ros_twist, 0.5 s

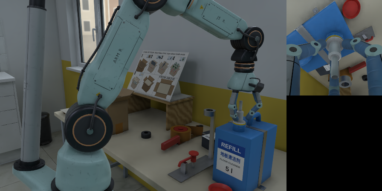R 398 -252 263, 0 0 -100, -30 95 0, 33, tips 0 -25 146, 21 12 146, -21 12 146. Base. Camera -386 -494 524, 74 63 -24, 65 -76 -1

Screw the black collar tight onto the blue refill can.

twist: {linear: {x: 0.000, y: 0.001, z: 0.091}, angular: {x: 0.00, y: 0.00, z: 0.00}}
gripper: {position: 0.073}
thumb: {thumb_x: 0.000, thumb_y: -0.039, thumb_z: 0.000}
index: {index_x: 0.033, index_y: 0.019, index_z: 0.000}
middle: {middle_x: -0.033, middle_y: 0.019, middle_z: 0.000}
cmd_vel: {linear: {x: 0.000, y: 0.000}, angular: {z: 0.000}}
